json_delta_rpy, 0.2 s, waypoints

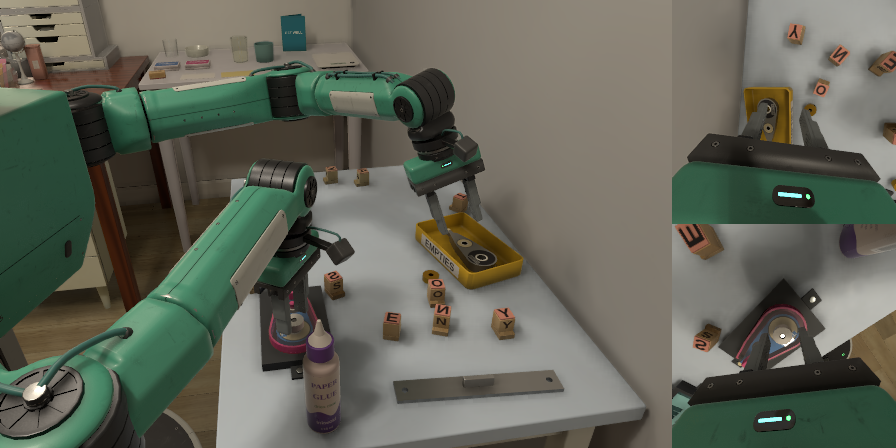R 521 60 57, 1 0 -100, -18 -98 0, 42. L 748 258 133, 34 -2 -94, -87 -39 -31, 48. Base. Camera 734 -500 560, -21 84 -51, 97 24 -2

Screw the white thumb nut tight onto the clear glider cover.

{"right": {"position": {"x": -0.8, "y": -9.2, "z": 26.0}, "rotation": {"roll": 1.3, "pitch": -1.5, "yaw": 0.0}, "grip": 0.64}, "left": {"position": {"x": -0.1, "y": -0.1, "z": 0.2}}, "base": {"forward": 0.1, "left": 0.1, "turn_left": 0.0}}
